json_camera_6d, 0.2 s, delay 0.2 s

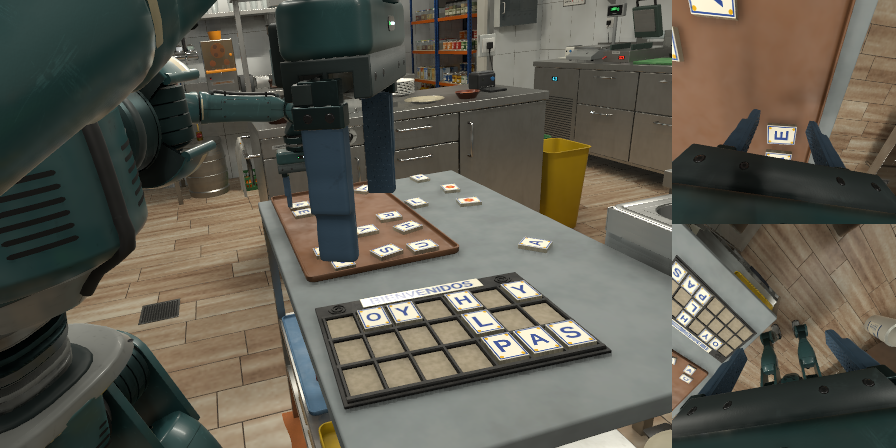R 18 -14 318, 9 93 36, -28 37 -89, 110. L -70 -57 1133, 9 93 35, -99 13 -11, 65. Base. Camera 404, -9 -93 -36
{"right": {"position": [0.018, -0.014, 0.318], "rotation": [0.956, 0.016, -0.292, -0.277, 0.370, -0.887], "gripper": 0.110}, "left": {"position": [-0.070, -0.057, 1.133], "rotation": [0.148, 0.338, -0.929, -0.985, 0.133, -0.108], "gripper": 0.065}, "base": [0.000, 0.000, 0.000]}

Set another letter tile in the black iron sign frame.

{"right": {"position": [0.018, -0.014, 0.318], "rotation": [0.956, 0.015, -0.292, -0.276, 0.370, -0.887], "gripper": 0.110}, "left": {"position": [-0.079, -0.062, 1.176], "rotation": [0.279, 0.325, -0.904, -0.956, 0.183, -0.230], "gripper": 0.065}, "base": [0.000, 0.000, 0.000]}
